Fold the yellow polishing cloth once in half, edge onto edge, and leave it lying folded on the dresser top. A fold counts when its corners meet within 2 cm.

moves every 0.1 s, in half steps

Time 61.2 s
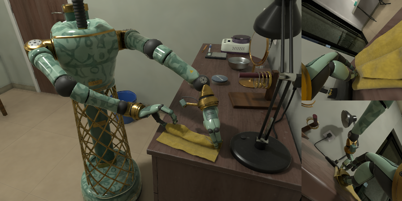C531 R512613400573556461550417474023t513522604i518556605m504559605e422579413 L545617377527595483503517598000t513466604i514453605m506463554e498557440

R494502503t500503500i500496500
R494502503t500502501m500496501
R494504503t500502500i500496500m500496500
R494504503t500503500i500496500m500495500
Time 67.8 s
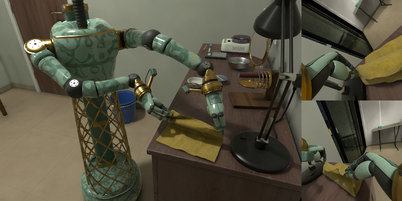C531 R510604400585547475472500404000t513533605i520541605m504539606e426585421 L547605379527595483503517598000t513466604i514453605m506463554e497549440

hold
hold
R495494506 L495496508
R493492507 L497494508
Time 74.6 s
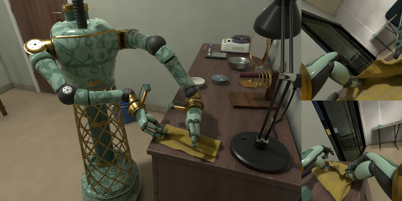C531 R504616392585547476472500404000t513533605i520541605m504539606e420589417 L527613374497579439504561579027t513488604i513433605m506463562e500555441

hold
L496498502
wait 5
L498498502
hold
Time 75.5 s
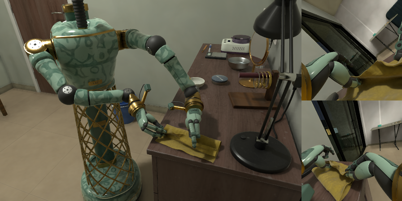C531 R505616392585547476472500404000t513533605i520541605m504539606e420589417 L527613374497579439504561579027t513488604i513433605m506463562e500555441

hold
hold
L502498496500496500500
L509498491500492500500
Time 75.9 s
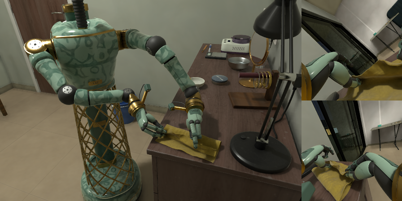C531 R504616392585547476472500404000t513533605i520541605m504539606e420589417 L528613373498579439502561579027t513488604i513433605m506463562e500555441

L517498486500486500500
L526500482500480500500
L532500483500474500500
L532498481498472498500
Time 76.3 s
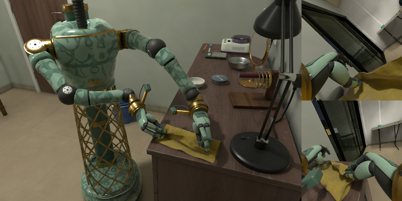C531 R505616392585547476472500404000t513533605i520541605m504539606e420589417 L535613368508579439489561578027t513488604i513433605m506463562e500557441

L530496481496472498500
L526496482496470498500
L519498486496472498500
L509498487496474498500
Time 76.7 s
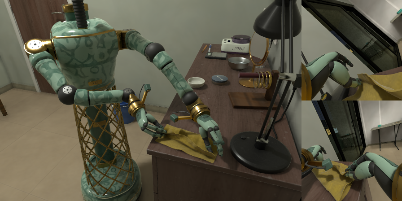C531 R505616392585547476472500404000t513533605i520541605m504539606e420589417 L542613364522577440474564573027t513488604i513433605m506463562e499561440

L501500486496478498500
L493502487498482500500
L489500489500486500500
L487500491500490500500
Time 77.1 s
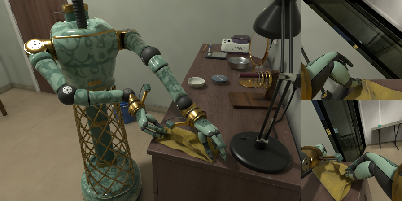C531 R504616392585547476472500404000t513533605i520541605m504539606e420589417 L541613360529577443465564568027t513488604i513433605m506463562e495564438

L488500495500494500500
L492500499500496500500
L494498501
hold
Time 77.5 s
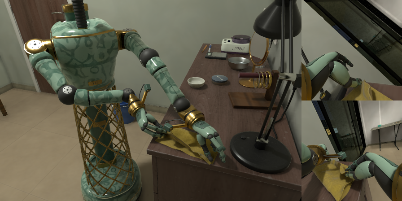C531 R505616392585547476472500404000t513533605i520541605m504539606e420589417 L541614359530577444463564567027t513488604i513433605m506463562e494565438

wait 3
L493496505
L493496507
L495496508
hold
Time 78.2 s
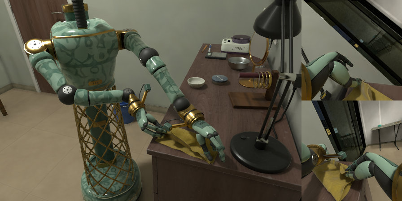C531 R504616392585547476472500404000t513533605i520541605m504539606e420589417 L540614359530577444463564567027t513488604i513433605m506463562e493564438

hold
hold
R496498500496498502500t501515494i497492496m500495497e500504502 L497492508500504498500
R496498498490494503500t500510496i498496498m499499498e498504500 L497486514500510498500
R496498496483490509500t500497499i499508501m499510500 L494484524500516500500
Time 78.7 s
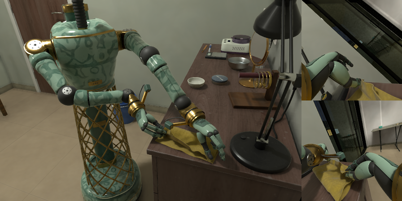C531 R505616392585547476474496403000t513534605i519541605m504540606e420590417 L541612360529577443466564569027t513488604i513433605m506463562e494562438

R496496498477488512500t500499500i499504500m499506500 L489484531502520500500
R498494500473486512500t500490500i499513500m500514500 L487488533502522500500
R500494500473486512500t500496500i499505500m500505500 L483492535500524500500
R500494498473486514500t500491500i500509500m500509500 L481494534502524500500
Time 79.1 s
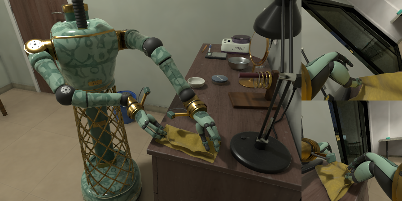C531 R505615391583550475485476404011t512528605i518551605m503552605e419589416 L538610367519577439478564574027t513488604i513433605m506463562e498555440

R500494500473486514500t500497500i500502500m500502500 L481496534502524500500
R500494500473484514500t500492500i500507500m500507500 L477500532502524500500
R500494500473484514500t500497500i500503500m500502500 L475502532502524502500
R500496502473486514500t500494500i500506500m500505500 L473502530502524502500
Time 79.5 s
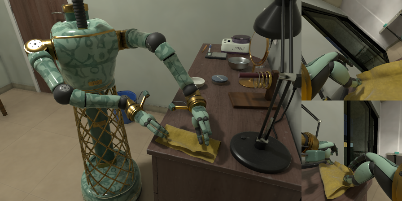C531 R506614391580553473500455411023t512522605i518557606m503557605e418587413 L534610373507578438491563578027t513488604i513433605m506463562e500552442

R500496504471486511500 L471502528500524500500
R500496504473486512500m500503500 L470506525500524500500
R502498504475486512500 L468508519502524500500
R500498504479488510500 L471508511502520500500
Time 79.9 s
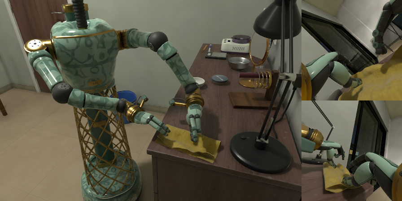C531 R506614391578555470514438423030t512518605i518561606m503560605e418585412 L527611378496578438505562578027t513488604i513433605m506463562e502552443

R498498504485492507500 L476506502502514500500
R491500493 L481504492500508500500
R484502482498500502500 L481502484
R480502478e485504493 L482502480
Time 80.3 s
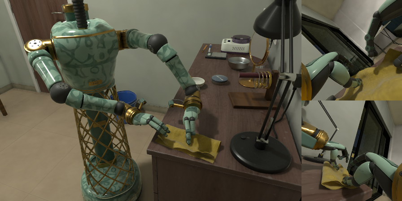C531 R505614389577556469519433428030t512518605i518561606m503560606e417584411 L523613377491579439511562578027t513488604i513433605m506463562e501554442

R480502478 L482502478
R480502478 L482502480
R480500478 L482500480
R484500482 L483500484
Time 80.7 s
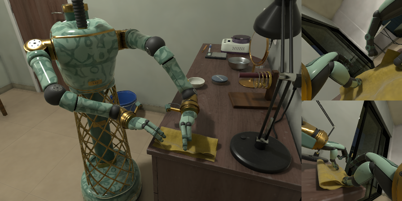C531 R501615384577556469519433428030t512518605i518561606m503560606e413584408 L520614371491579439511562578027t513488604i513433605m506463562e499555441

R487498487 L487498489
R489492493 L491492493
R486486499 L492486497
R486478505 L494478501
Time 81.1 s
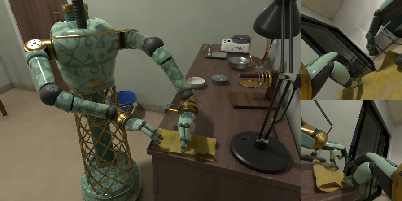C531 R499613382577556469519434428030t512518605i518561606m503560606e411583406 L518612369491579439511562578027t513488604i513433605m506463562e498555440

R485474509 L496472504
R489476511 L498476504
R493480509 L499482506
R495490506 L497490506
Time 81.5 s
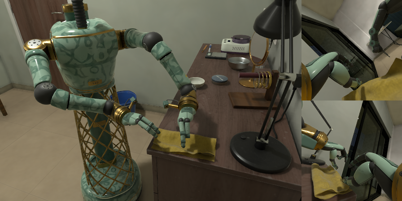C531 R497609384577556469519434428030t512518605i518561606m503560606e409580404 L518608369491579439511562578027t513488604i513433605m506463562e497551440

hold
hold
hold
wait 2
L498500502
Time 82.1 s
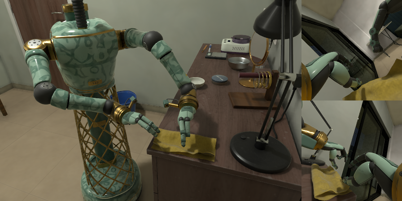C531 R497608384577556469519433428030t512518605i518561606m503560606e409580404 L518607369491579439511562578027t513488604i513433605m506463562e497550440

hold
hold
hold
R503500490
R510502479 L496498502
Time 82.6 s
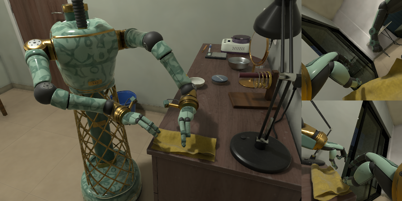C531 R498608383577556469519434428030t512518605i518561606m503560606e409580404 L519607369491579439511562578027t513488604i513433605m506463562e497551440

R508508475
R502514476
R496518480
R491518485
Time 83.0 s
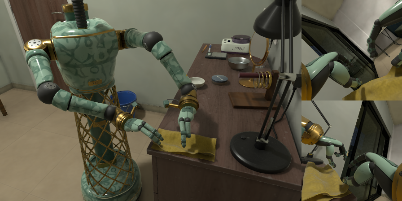C531 R499611377577556469519433428030t512518605i518561606m503560606e411581405 L519607369491579439511562578027t513488604i513433605m506463562e497551440

R489516489
R491514493
R494510497
R496504502
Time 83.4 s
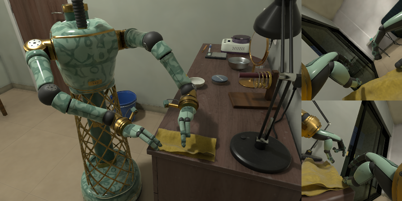C531 R498615375577556469519433428030t512518605i518561606m503560606e411582406 L519607369491579439511562578027t513488604i513433605m506463562e497551440

hold
hold
R496496502
R496490502
R491478507
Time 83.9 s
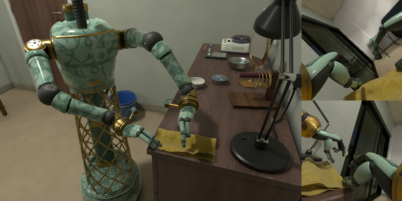C531 R498614375577556469519434428030t512518605i518561606m503560606e410582405 L519607369491579439511562578027t513488604i513433605m506463562e497551440

R487470515
R480466522e479488484
R475466530e475492486
R482478520
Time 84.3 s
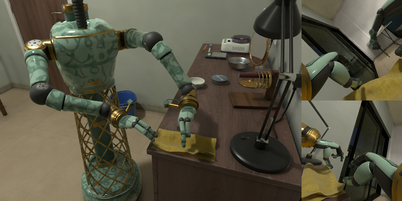C531 R495607379577556469519434428030t512518605i518561606m503560606e405579402 L519607369491579439511562578027t513488604i513433605m506463562e497551440

R493492509
hold
R498500502
hold
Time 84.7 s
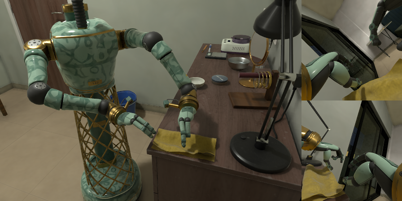C531 R494607380577556469519433428030t512518605i518561606m503560606e405579402 L519607369491579439511562578027t513488604i513433605m506463562e498551440

hold
R498498502
Re502502498 Le496510498
Re500506496 L496496504e494512497
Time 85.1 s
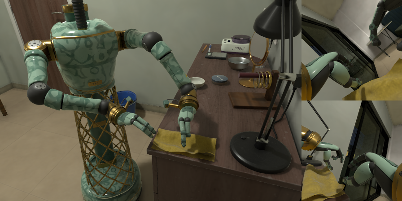C531 R494607380577556469519434428030t512518605i518561606m503560606e405579401 L519607369491579439511562578027t513488604i513433605m506463562e497551440

R496496500e499510494 Le496512500
Re497512494 Le498514502
Re499516494 Le496518504
Re499516494 Le496520504
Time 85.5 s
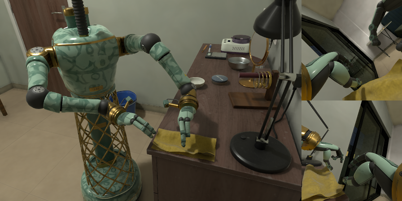C531 R494606380577556469519434428030t512518605i518561606m503560606e404581400 L519607369491579439511562578027t513488604i513433605m506463562e496552441

R498498502e499516494 L498498502e496520504
Re498516496 Le496520504
R498500502e498514496 Le496518504
Re500512498 L496500502e498518502
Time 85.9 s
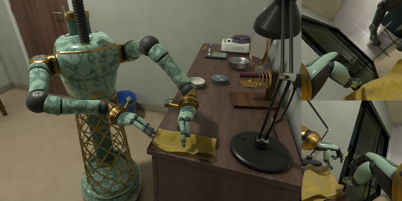C531 R494606380577556469519434428030t512518605i518561606m503560606e403584398 L519607369491579439511562578027t513488604i513433605m506463562e494555442

Re500510498 Le500516500
R496500502
hold
hold
hold
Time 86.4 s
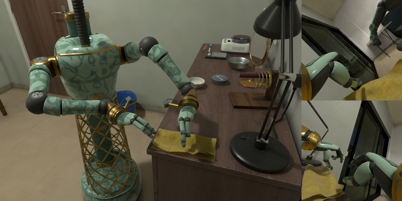C531 R494606380577556469519433428030t512518605i518561606m503560606e403586398 L519607369491579439511562578027t513488604i513433605m506463562e494555442

R508502505 L509502509500494500500
R519506508 L525504512500486500500
R533516509 L535510515500480500500
R543524510 L537518515500478500500
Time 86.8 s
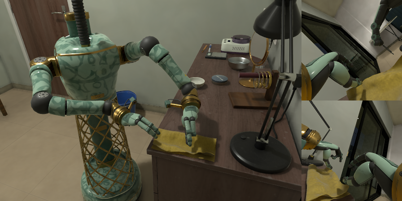C531 R499608381577556469519433428030t512518605i518561606m503560606e408587400 L524608371497579438503562578027t513488604i513433605m506463562e495555443

R533528507 L531524513500480498500
R518528506 L519524508500484498500
R504520502 L504518504
R496512500 L496512502
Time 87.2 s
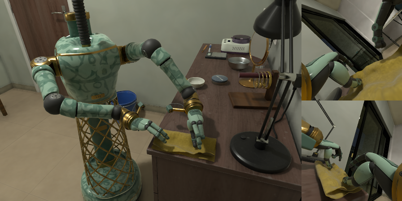C531 R504614382577556469519433428030t512518605i518561606m503560606e413590404 L529613372504579438495562578027t513488604i513433605m506463562e496558442

R494506497 L494504497
R494502495 L495500493
R493500487 L491500487
R490498481 L490500481
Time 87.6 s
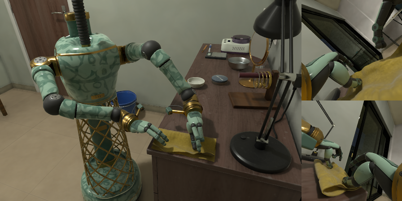C531 R504615380577556469519433428030t512518605i518561606m503560606e413591403 L529614370504579438495562578027t513488604i513433605m506463562e495559441

R488498477 L488498479
R488500477 L488498479
R490498483 L489498485500498500500
R493498491 L493498491
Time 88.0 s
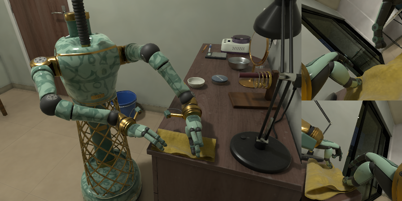C531 R502615375577556469519434428030t512518605i518561606m503560606e411590402 L527614366504579439494562579027t513488604i513433605m506463562e494561440

R496494498 L496494498
R496488500 L498488502
R490480501 L508480501498490500500
R486474501 L516474495498478500500
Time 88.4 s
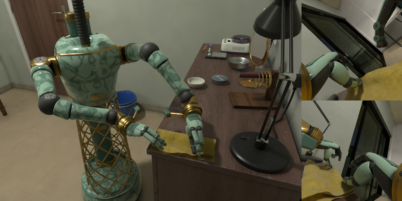C531 R501613375577556469519434428030t512518605i518561606m503560606e410588401 L528612365506578438492562578027t513488604i513433605m506463562e494560440

R482476494 L525476486498472500500
R479482490 L530484481498474498500
R486490495 L519492488498484498500
L504496498
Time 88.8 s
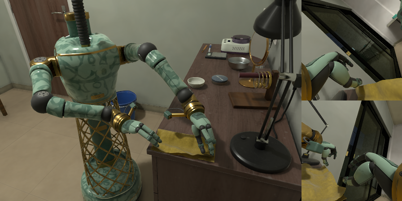C531 R498609373577556469519434428030t512518605i518561606m503560606e407586399 L534608361517578439479563575027t513488604i513433605m506463562e492560440

hold
L496498504500500500500
hold
R496498502
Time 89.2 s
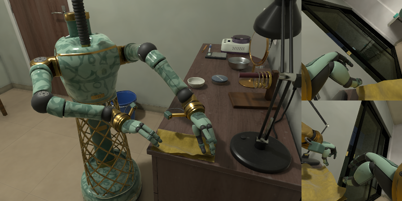C531 R498609373577556469519433428030t512518605i518561606m503560606e407586399 L535608361518578440478563575027t513488604i513433605m506463562e492560440

L496500504t500495500i500504500
L489498511508504501500t500494500i500505500
L484496521518508504500
L478494526526510504500t500496500i500504500
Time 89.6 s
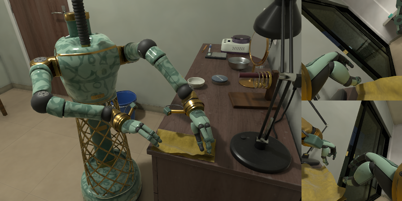C531 R498609373577556469519433428030t512518605i518561606m503560606e407585399 L533608364514583446480556581019t513482604i513438605m506463562e492557441

L473496532530512505500t500496500i500504500
L471498533530514505500i500504500
L471498535530514505500t500496500i500504500
L471504535532512505500t500496500i500504500
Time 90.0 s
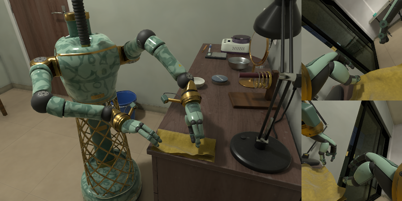C531 R498609373577556469519433428030t512518605i518561606m503560606e407585399 L527608371506594465487535593013t513478604i513443605m506463562e492550444

L471510533532512503500t500496500i500504500
L473516530530512503500t500496500i500504500
L478520526526512504500t500496500i500504500
L484526521520508504500t500496500i500504500
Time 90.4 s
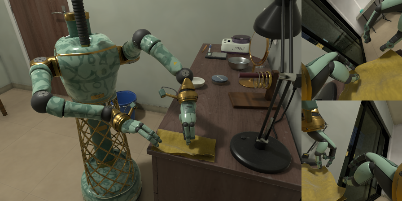C531 R498609373577556469519433428030t512518605i518561606m503560606e407585399 L522612377501599485495515599006t513474604i513447605m506463562e488549443

L489528513514506503500t500496500i501504500
L491524507508504501500t500496500i501504500
L493520505t500496500i501504500
L495516506t500496500i500504500
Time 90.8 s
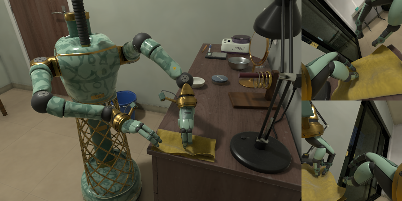C531 R498609373577556469519433428030t512518605i518561606m503560606e407585399 L521617378500600490497510599000t513469604i514452605m506463562e488552441

L495512506t500496500i500504500
Lt499496500i500504500
Lt499496500i500504500
Lt500495500i501505499
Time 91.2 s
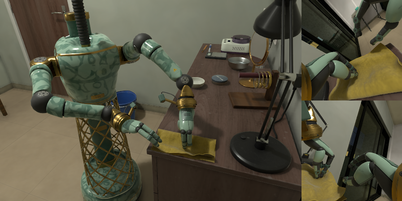C531 R498609373577556469519433428030t512518605i518561606m503560606e407585399 L521618379500600490497510599000t512466605i514455606m506463562e488552441

Lt500494500i501506499
L498500502i500503499
Lt501492497i501508497
L496502502t501484495i502514495m500500497
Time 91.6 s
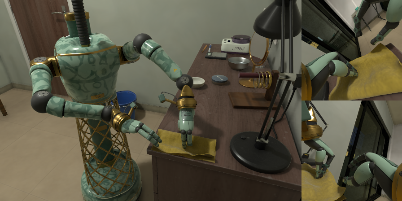C531 R498609373577556469519433428030t512518605i518561606m503560606e407585399 L521618378500600490497510599000t512465606i514458605m506463562e488552441

L494502497t502481493i503517493
L493502489t502480493i501516492
L491500483i499515493m500500497
L490500481
